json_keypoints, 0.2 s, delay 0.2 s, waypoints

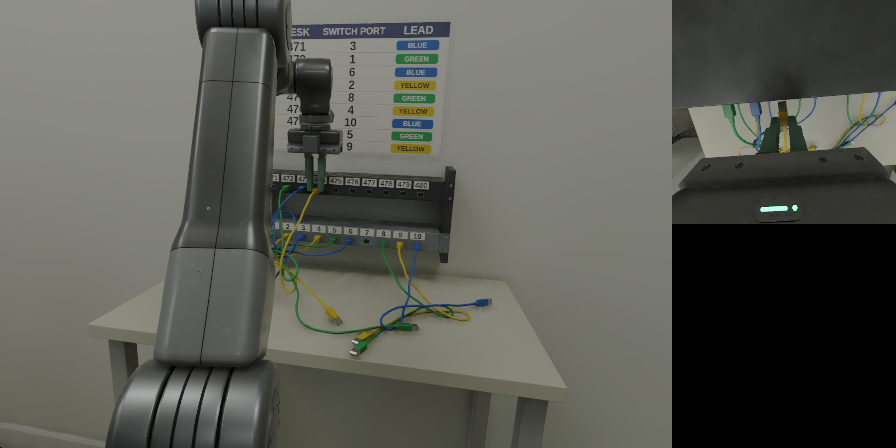R 609 256 1026, 9 3 -100, 34 -94 0, 12. Base. Camera -145 -244 1144, 84 50 -22, 51 -86 3
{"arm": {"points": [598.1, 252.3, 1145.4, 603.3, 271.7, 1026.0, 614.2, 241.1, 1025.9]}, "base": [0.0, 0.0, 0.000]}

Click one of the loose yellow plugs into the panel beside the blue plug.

{"arm": {"points": [607.0, 255.8, 1146.5, 614.3, 269.3, 1027.0, 621.0, 250.5, 1027.0]}, "base": [0.0, -0.5, 0.000]}
